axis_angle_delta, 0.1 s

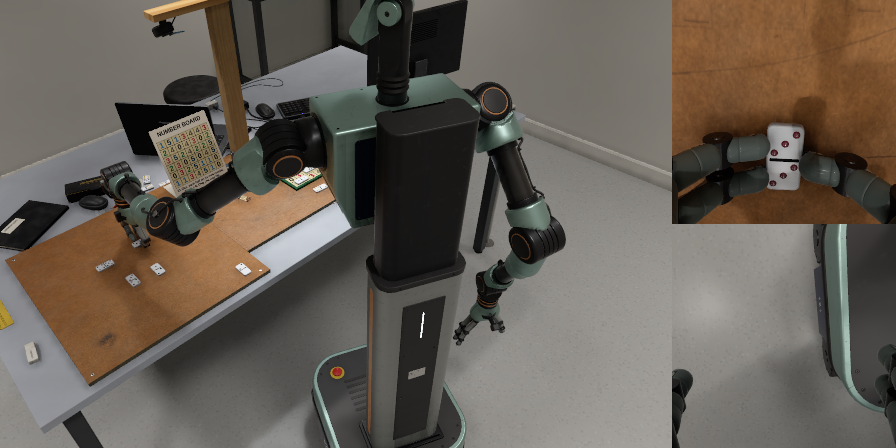R 2 -309 447, 0 0 -100, 9 100 0, 126, tips 0 -75 146, 12 74 147, -12 74 147. L 436 621 757, 0 0 -100, -91 -42 0, 18, tips 0 18 130, 12 -17 131, -12 -17 131. Base. Camera -872 415 1793, 73 -22 -64, -32 -95 -3

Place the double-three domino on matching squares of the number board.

right position: 0.0 0.0 0.0; rotation: 1.00 0.08 -0.01 0.1
left position: 0.0 0.0 -0.1; rotation: -0.61 0.78 0.14 0.1; gripper: 1.6; thumb: 0.0 -0.1 -0.3; index: 0.0 0.2 -0.2; middle: 0.0 0.2 -0.2
base: 0.0 0.0 0.0
